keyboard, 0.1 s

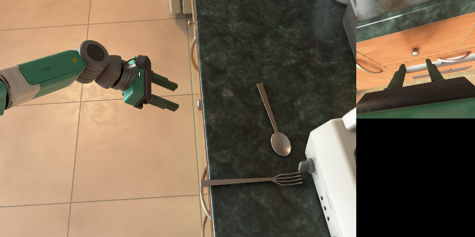R -65 927 744, 79 62 3, 4 0 -100, 52. Camera 1015, -4 81 59, 100 5 0

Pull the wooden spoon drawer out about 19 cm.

> d11 f6 x3
